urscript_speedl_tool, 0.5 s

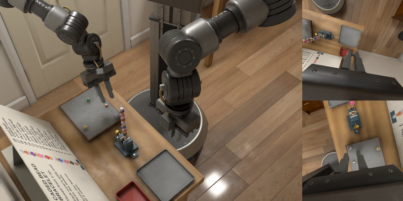R -161 931 769, 25 91 -32, -79 0 -61, 25. L 63 768 500, -1 100 0, 67 1 -74, 11. Base. Camera 1045, 0 78 63, 100 0 0

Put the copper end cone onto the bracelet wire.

speedl(in_tool([-0.102, -0.018, 0.078, 0.00, 0.00, 0.00]), a=5) # right
rq_move(197) # right
speedl(in_tool([0.000, 0.000, 0.000, 0.00, 0.00, 0.00]), a=5) # left
rq_move(254) # left
set_base([0.000, 0.000, 0.000])
